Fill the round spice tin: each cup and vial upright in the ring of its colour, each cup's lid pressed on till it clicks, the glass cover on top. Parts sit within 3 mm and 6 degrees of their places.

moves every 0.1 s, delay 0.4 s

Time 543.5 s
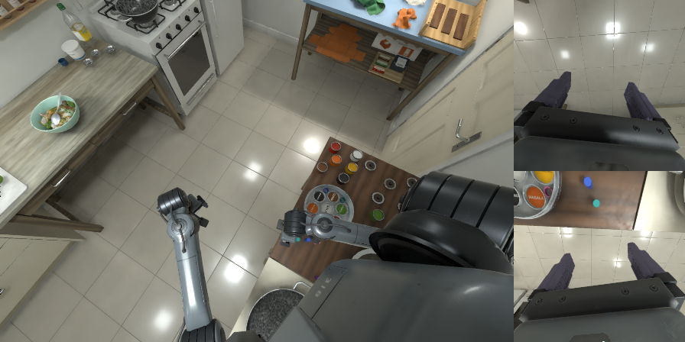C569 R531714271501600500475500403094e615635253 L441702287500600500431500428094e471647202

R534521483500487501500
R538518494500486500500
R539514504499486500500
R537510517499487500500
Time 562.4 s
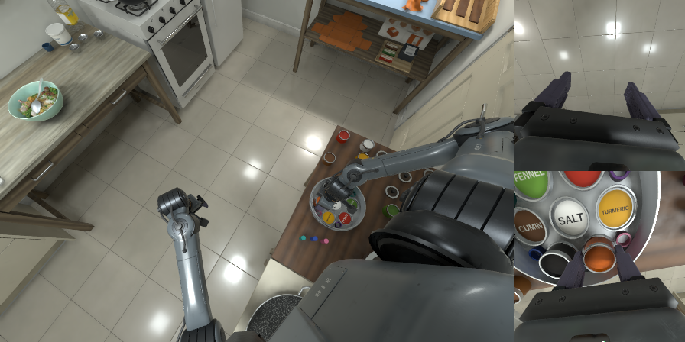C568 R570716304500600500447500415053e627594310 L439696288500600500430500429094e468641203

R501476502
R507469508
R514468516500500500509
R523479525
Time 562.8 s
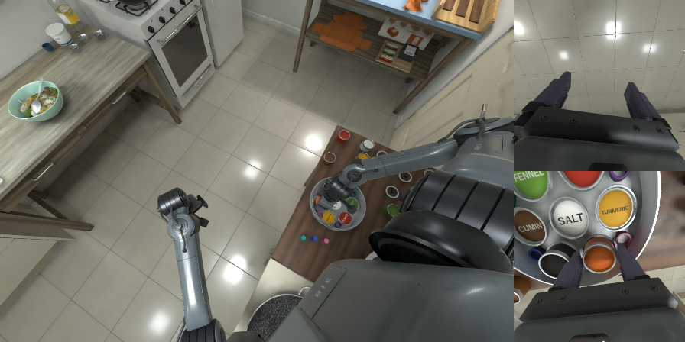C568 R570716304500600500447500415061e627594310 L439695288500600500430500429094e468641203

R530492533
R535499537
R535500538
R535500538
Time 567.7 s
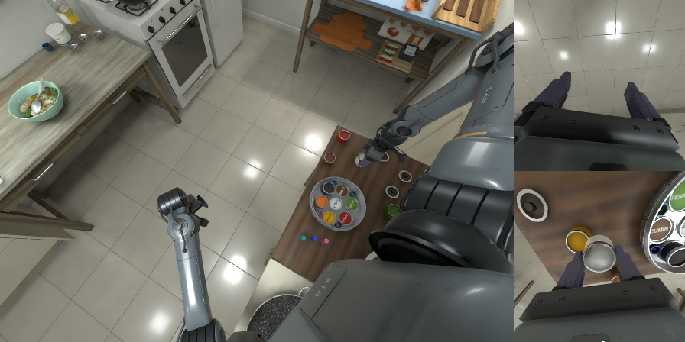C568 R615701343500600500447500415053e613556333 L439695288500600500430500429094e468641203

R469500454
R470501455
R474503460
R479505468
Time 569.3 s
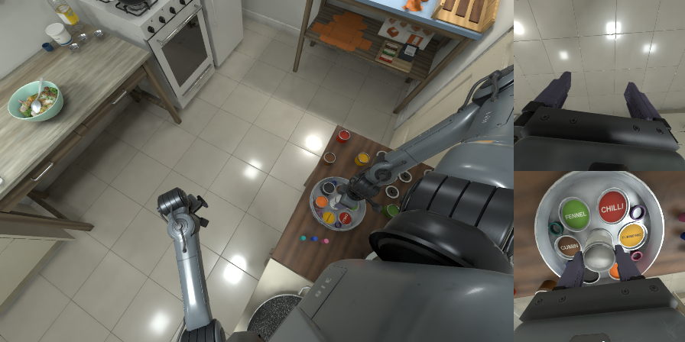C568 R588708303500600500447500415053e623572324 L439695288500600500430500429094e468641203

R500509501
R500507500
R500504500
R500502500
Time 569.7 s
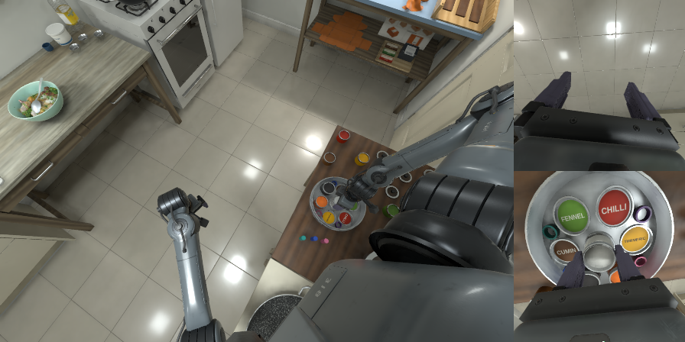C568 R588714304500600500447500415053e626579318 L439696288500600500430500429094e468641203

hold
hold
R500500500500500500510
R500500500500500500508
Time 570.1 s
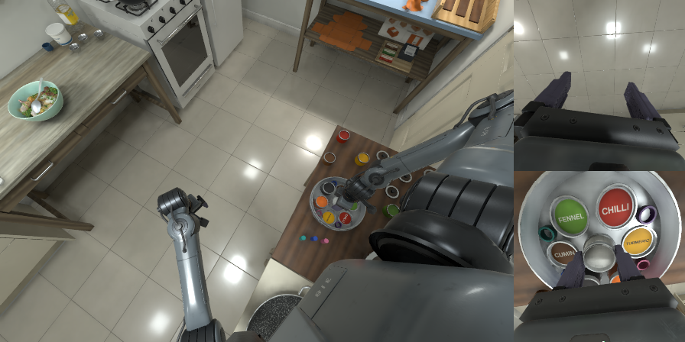C568 R588716304500600500447500415053e627581316 L439695288500600500430500429094e468641203

hold
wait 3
R500493500
R500480501
R503473511
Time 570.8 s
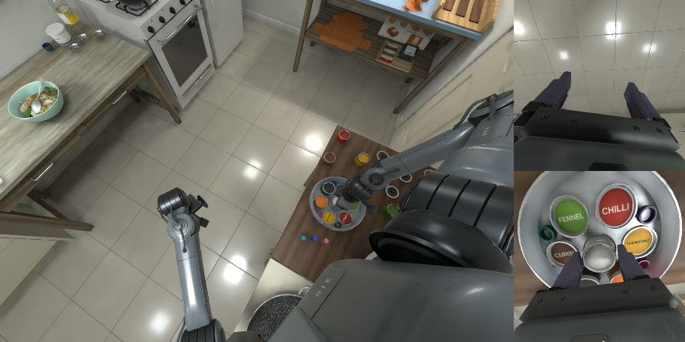C568 R588716304500600500447500415061e627581316 L439695288500600500430500429094e468641203

R506473528
R509481542500500500509
R511491549
R513498552
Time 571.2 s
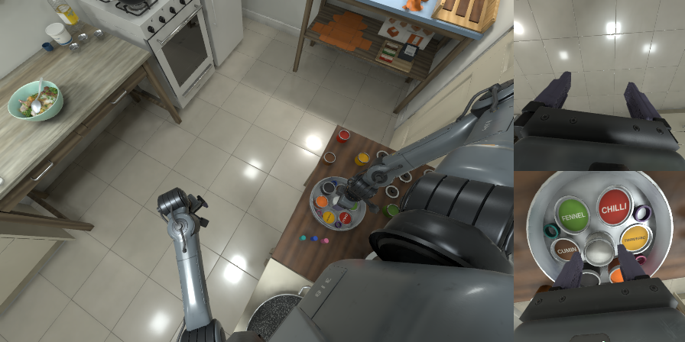C568 R588710304500600500447500415061e626577320 L439695288500600500430500429094e468641203

R513500554
R513500554
R513500553
R513500553
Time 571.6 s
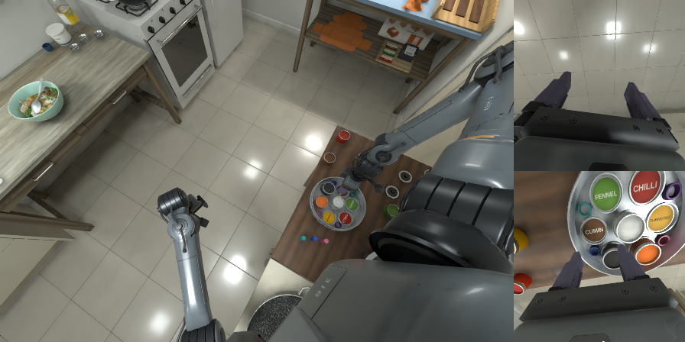C568 R592704323500600500447500415061e618563329 L439695288500600500430500429094e468641203

R513500554
R513500555
R513500554
R512500550
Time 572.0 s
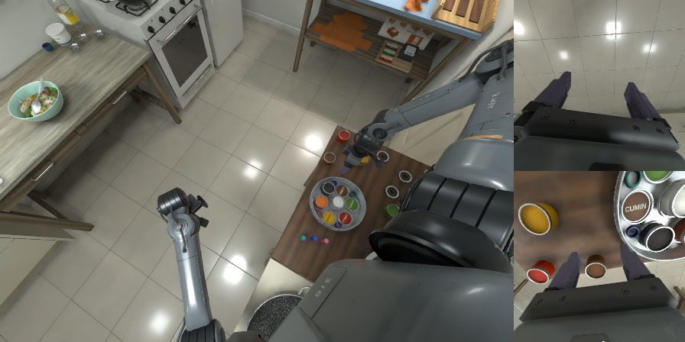C568 R599704349500600500447500415070e618564329 L439695288500600500430500429094e468641203

R511502546e490550491
R510505541e478548500
R507511529e471538507
R504513522
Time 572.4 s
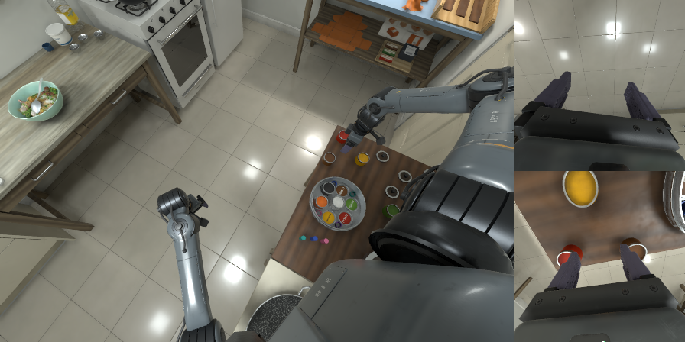C568 R604704370500600500447500415070e621575325 L439695288500600500430500429094e468641203

R502509511
R502503504
hold
hold
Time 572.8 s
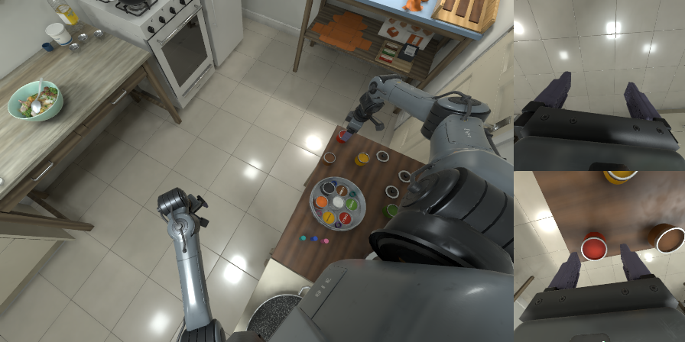C568 R608708387499600499447499415070e610597326 L439695288500600500430500429094e467641203

R501511501
R502521502
R500521501
R500515501500500500477
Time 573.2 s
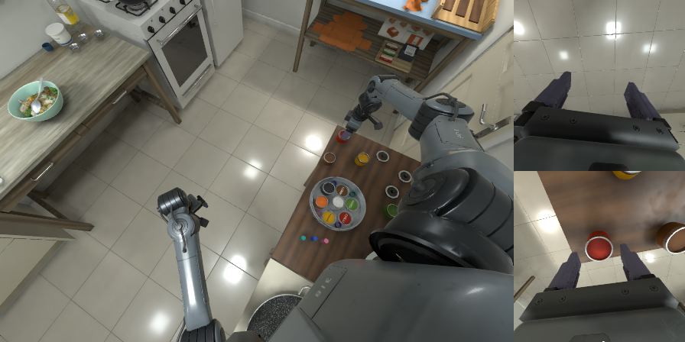C568 R608708387500600500447500415070e608598326 L439695288500600500430500429094e467641203

R501508501
R500504500
hold
hold
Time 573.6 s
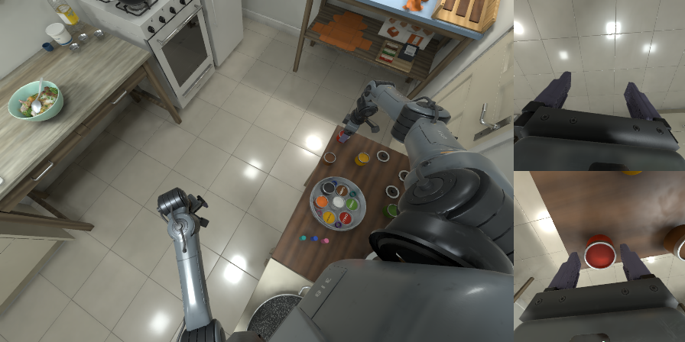C568 R609716388500600500447500415070e598604329 L439695288500600500430500429094e468641203

hold
hold
hold
R500492500
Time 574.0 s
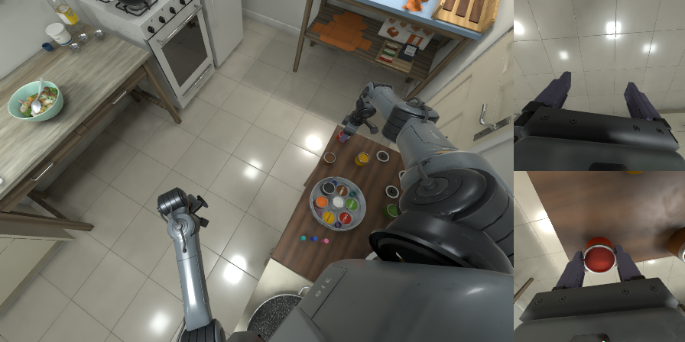C568 R609717388500600500447500415053e596605329 L439695288500600500430500429094e468641203

R500483500
R502475501
R500471501
R500471500
R500476499500500500500
R499486500
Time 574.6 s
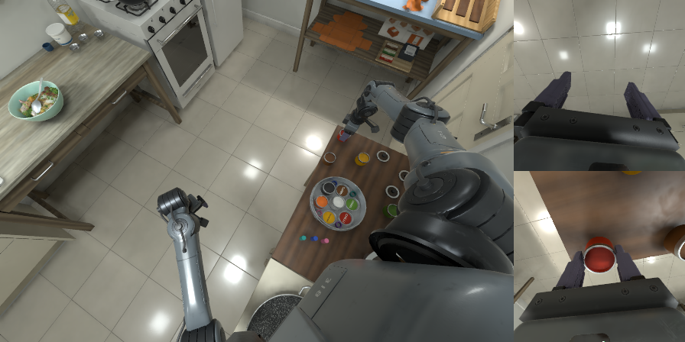C568 R609713388500600500447500415053e605600327 L439695288500600500430500429094e468641203

R499495500
hold
hold
L500499500
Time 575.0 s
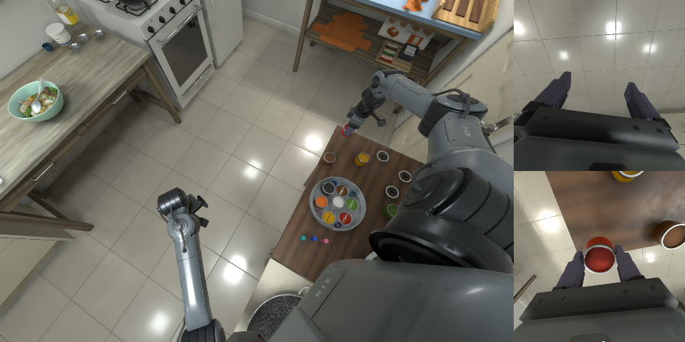C568 R609701388500600500447500415053e613593325 L439695288500600500430500429094e468641203

R500495500e500495500 L500495500e500495500
R500488500e500488500 L500489500e500488500
R501484501e500484500 L500485501e500483500
R500487500e499486500 L500487501e500486500
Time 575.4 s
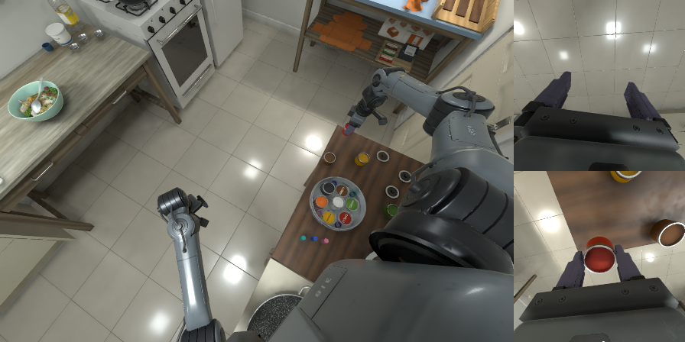C568 R609701388500600500447500415053e613593325 L439695288500600500430500429094e468641203

R500493499e500493500 L500493500e500493500
hold
hold
hold
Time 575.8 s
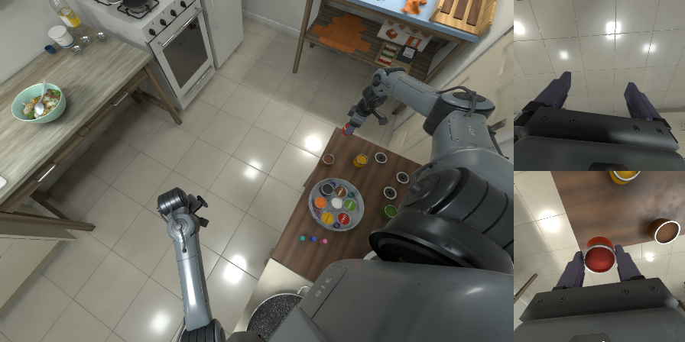C568 R608704379500600500448500415053e613595317 L439698278500600500431500428094e469644193

hold
R490499508500495500500
R479499515500491500500
R468498516500489500500
R463498510500487500500
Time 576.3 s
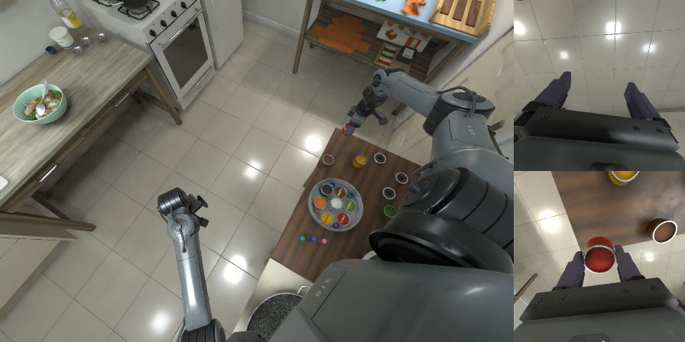C569 R609703383500600500448500415053e614595321 L440698282500600500431500428094e469644197

R466499493500486500500
R473501474500487500500
R485502460500487500500
R493502455500486500500
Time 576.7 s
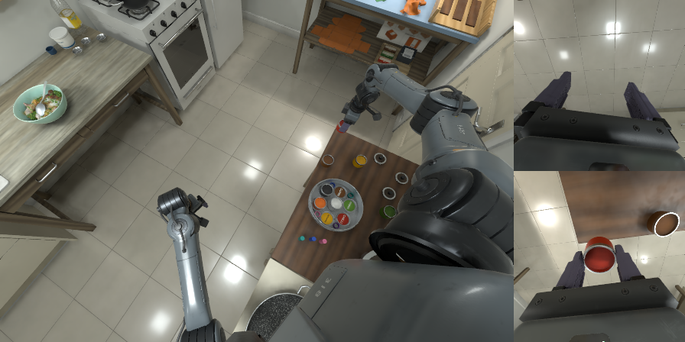C569 R601703388500600500457500410053e607598324 L440698282500600500431500428094e469644197

R498502454500486501500
R500502454500486501500
R502502454499486501500
R503502454499486500500
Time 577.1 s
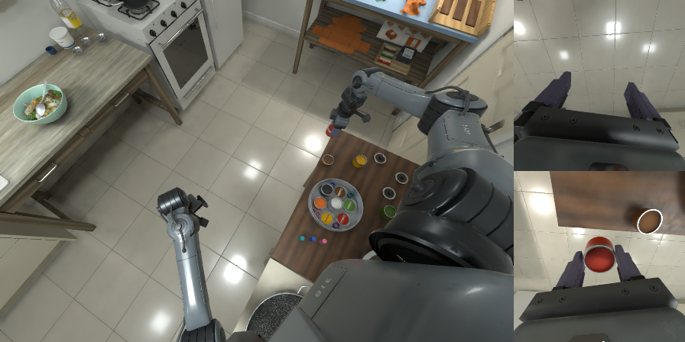C569 R589703377501600501480501402053e617591320 L440698282500600500431500428094e469644197

R504502454499486500500
R504502454500487501500
R505502454500487501500
R506502454500486500500
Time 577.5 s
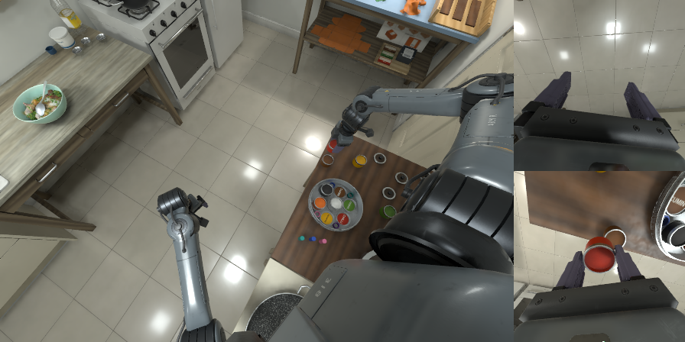C569 R589704359500600501498501400053e622580320 L440698282500600500431500428094e469644197

R506501455500486500500
R505501455499486500500
R505502455499486500500
R504502455500487500500
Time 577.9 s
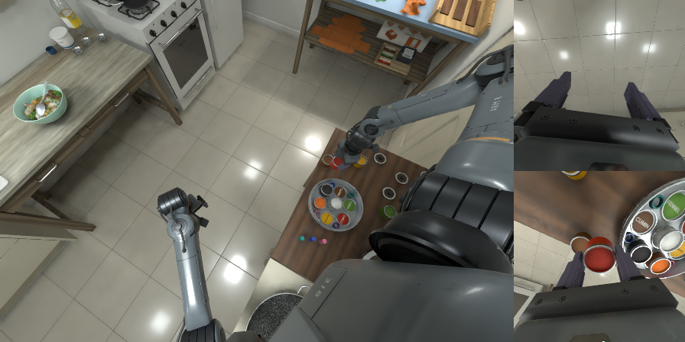C569 R591705338500600500519500402053e619567325 L440698282500600500431500428094e469644197

R504501455500487500500
R502500458500486500500
R502501470500485500500
R502502482500485500500
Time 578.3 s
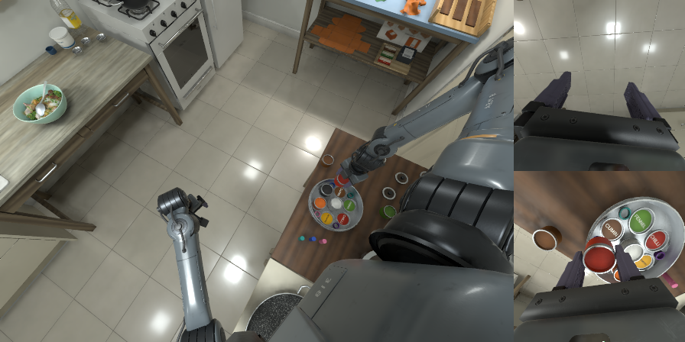C569 R593706316500600500542500409053e618565325 L440698282500600500431500428094e469644197

R502502487500484500500
R502502487500484500500
R502502486500484500500
R502502485500484500500
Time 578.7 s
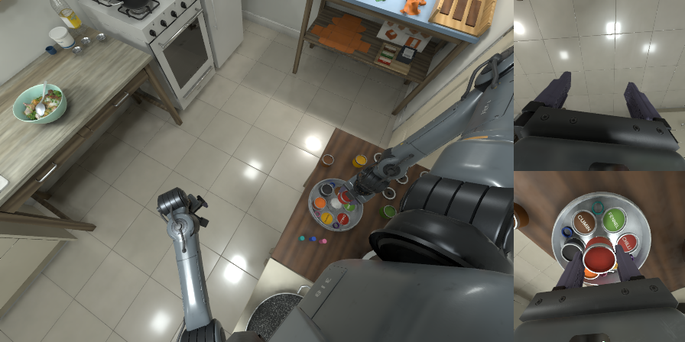C569 R594706301500600500558500419053e620567323 L440698282500600500431500428094e469644197

R502503485500484500500
R502503486500484500500
R502503487500484500500
R502503488500484500500
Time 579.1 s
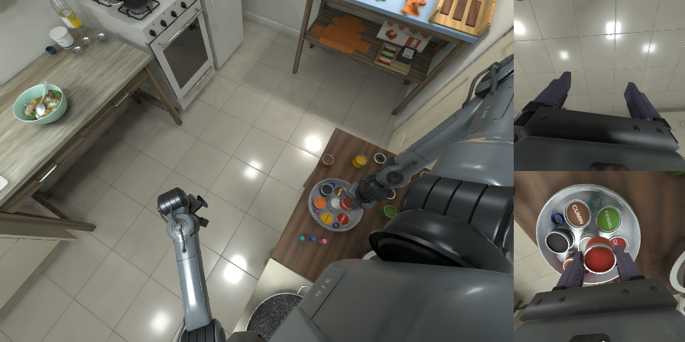C569 R595708294500600500578500438053e623571321 L440698282500600500431500428094e469644197

R502503489500484500500
R501503490500484500500
R501503492500484500500
R501504493500484500500
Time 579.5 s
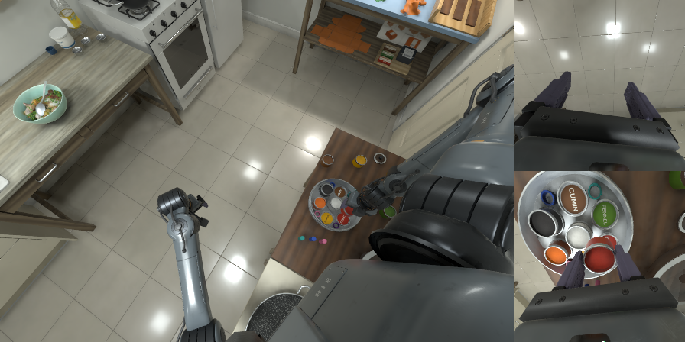C569 R596709289500600500590500456053e625573319 L440698282500600500431500428094e469644197

R501504496500484500500
R500504497500485500500
R500503499500491500500
R500501500500497500500
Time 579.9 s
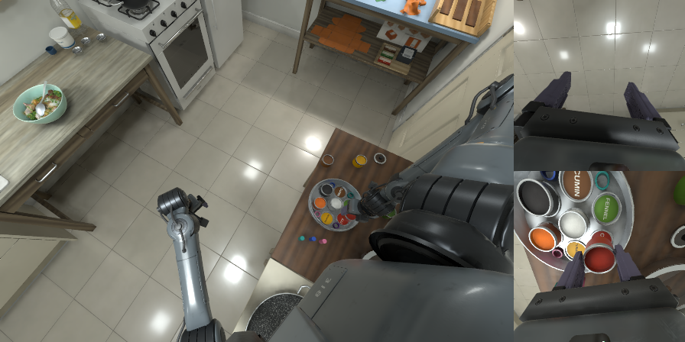C569 R597710284500600500599500483053e627576315 L440698282500600500431500428094e469644197

hold
hold
R501509500
R501518500500500501500
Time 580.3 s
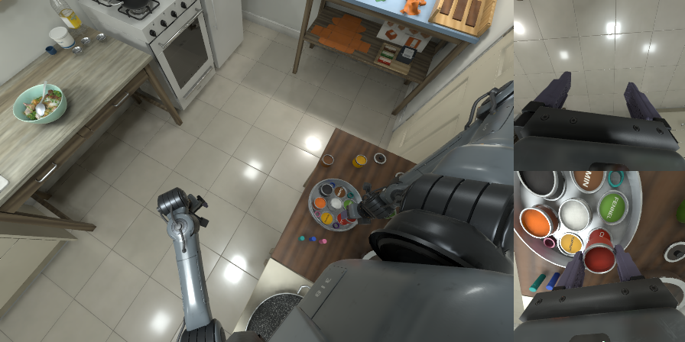C569 R597712283500600500600500500053e628578314 L440698282500600500431500428094e469644197

R500519499
R500515500
R500512501
R500509500
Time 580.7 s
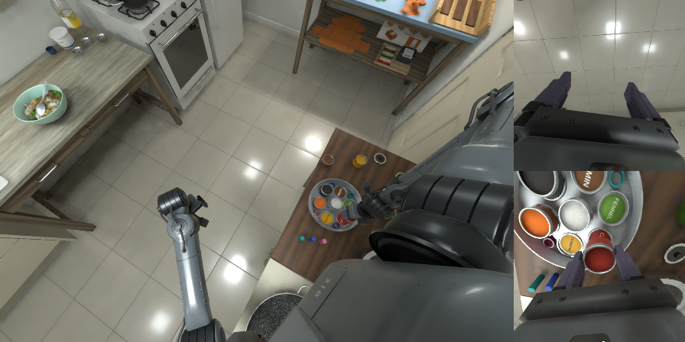C569 R597715283500600500600500500053e629581311 L440698283500600500431500428094e469644197

R500508500
R500509500
R500507500
R500505500
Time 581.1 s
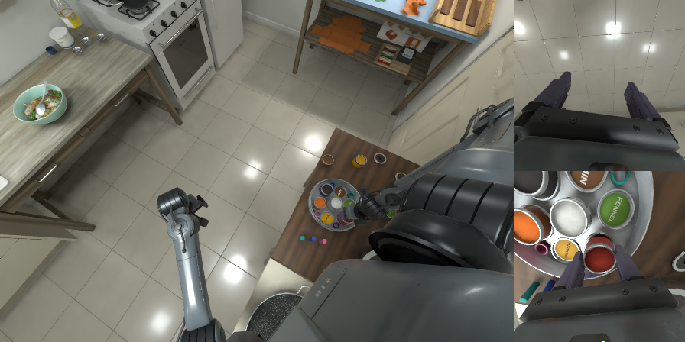C569 R597721283500600500600500500053e631586307 L440698282500600500431500428094e469644197

hold
hold
R500500500
hold
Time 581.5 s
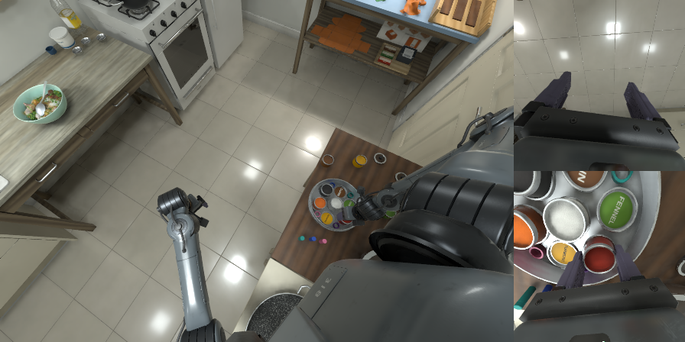C569 R597725283500600500600500500053e631589305 L440698282500600500431500428094e469644197

hold
hold
R500500500500500500510
R500500500500500500508
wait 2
R500499500
R500490500
R500477501
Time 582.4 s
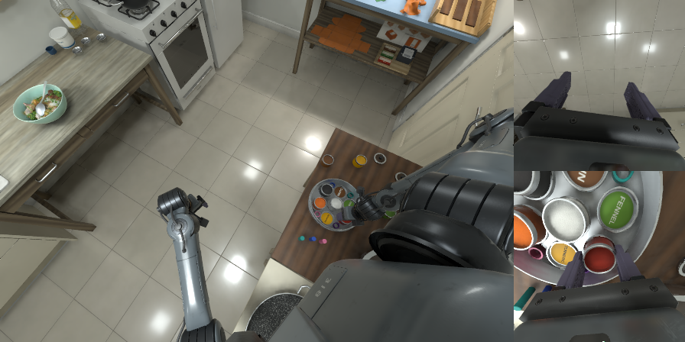C569 R597725283500600500600500500054e631589305 L440698282500600500431500428094e469644197

R499469510
R497468523500500500509
R494478538
R492491549
